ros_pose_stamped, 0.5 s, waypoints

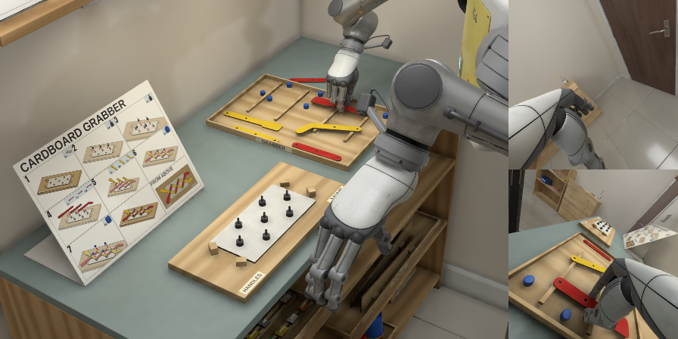R 331 -646 22, 1 4 -100, 46 89 4, 10, tips 15 30 134, 17 66 136, 7 47 80, -10 44 71. L 325 505 480, 0 0 -100, -64 -76 0, 104, tips 9 10 133, 25 -112 135, 6 -113 135, -11 -113 131. Base. Camera 345 1254 1159, 10 -81 -58, -99 -10 -4
right_pose: {position: {x: 0.3307, y: -0.6462, z: 0.0223}, orientation: {x: 0.236, y: 0.972, z: 0.020, w: 0.003}}
right_gripper: {position: 0.0099}
right_thumb: {thumb_x: 0.0152, thumb_y: 0.0302, thumb_z: 0.1343}
right_index: {index_x: 0.0168, index_y: 0.0656, index_z: 0.1359}
right_middle: {middle_x: 0.0069, middle_y: 0.0469, middle_z: 0.0802}
right_ring: {ring_x: -0.0104, ring_y: 0.0436, ring_z: 0.0709}
left_pose: {position: {x: 0.3251, y: 0.5054, z: 0.4803}, orientation: {x: 0.939, y: -0.343, z: 0.000, w: 0.002}}
left_gripper: {position: 0.1037}
left_thumb: {thumb_x: 0.0088, thumb_y: 0.0099, thumb_z: 0.1331}
left_index: {index_x: 0.0249, index_y: -0.1125, index_z: 0.1348}
left_middle: {middle_x: 0.0065, middle_y: -0.1126, middle_z: 0.1353}
left_ring: {ring_x: -0.0114, ring_y: -0.1131, ring_z: 0.1313}
base: {forward: 0.0000, left: 0.0000, turn_left: 0.000}

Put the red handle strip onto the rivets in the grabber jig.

right_pose: {position: {x: 0.3308, y: -0.6461, z: 0.0384}, orientation: {x: 0.228, y: 0.974, z: 0.020, w: 0.002}}
right_gripper: {position: 0.0000}
right_thumb: {thumb_x: 0.0162, thumb_y: 0.0417, thumb_z: 0.1312}
right_index: {index_x: 0.0189, index_y: 0.0549, index_z: 0.1318}
right_middle: {middle_x: 0.0070, middle_y: 0.0470, middle_z: 0.0752}
right_ring: {ring_x: -0.0104, ring_y: 0.0436, ring_z: 0.0662}
left_pose: {position: {x: 0.3251, y: 0.5053, z: 0.4804}, orientation: {x: 0.939, y: -0.343, z: 0.000, w: 0.003}}
